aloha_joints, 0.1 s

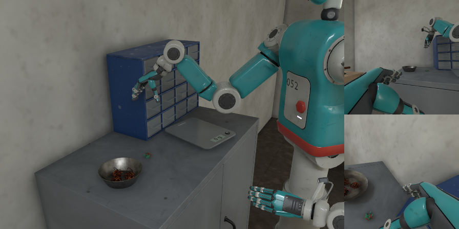R joints 39 9 12 101 -2 -101 21, 413 -237 199, 11 18 -98, 84 -54 -1, 63, tips 10 -8 81, 14 69 82, 3 70 83, -8 70 80, -19 69 68. L joints -32 44 -24 104 -2 33 71, 183 87 53, 19 -89 -43, -90 2 -44, 63, tips 10 8 81, 14 -69 82, 3 -70 83, -8 -70 80, -19 -69 68. Torso joints 502. Camera 513 593 489, -20 -90 -38, -98 22 -2
[-0.552, 0.763, -0.424, 1.807, -0.032, 0.578, 1.247, 1.00, 0.010, 0.008, 0.081, 0.014, -0.069, 0.082, 0.003, -0.070, 0.083, -0.008, -0.070, 0.080, -0.019, -0.069, 0.068, 0.681, 0.151, 0.205, 1.771, -0.035, -1.763, 0.373, 1.00, 0.010, -0.008, 0.081, 0.014, 0.069, 0.082, 0.003, 0.070, 0.083, -0.008, 0.070, 0.080, -0.019, 0.069, 0.068, 0.502]

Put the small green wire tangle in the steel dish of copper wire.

[-0.558, 0.779, -0.424, 1.831, -0.006, 0.568, 1.226, 1.00, 0.010, 0.008, 0.081, 0.014, -0.069, 0.082, 0.003, -0.070, 0.083, -0.008, -0.070, 0.080, -0.019, -0.069, 0.068, 0.693, 0.151, 0.204, 1.780, -0.036, -1.777, 0.372, 1.00, 0.010, -0.008, 0.081, 0.014, 0.069, 0.082, 0.003, 0.070, 0.083, -0.008, 0.070, 0.080, -0.019, 0.069, 0.068, 0.477]
